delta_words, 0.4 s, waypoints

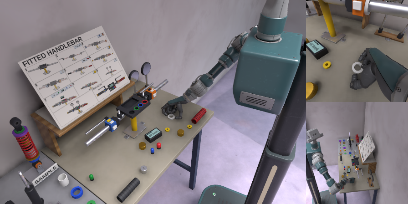R 65 926 1021, -25 85 -47, -88 0 47, 30, tips 16 16 107, 16 78 107, 6 44 74, -10 40 66, -22 39 59. Base. Camera 924, -2 62 78, 100 3 0

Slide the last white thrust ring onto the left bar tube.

R right 1 down 2 near 1 tipaway 0 close 8t500505499i500494500m500500500r500500499l500500500 B500500500
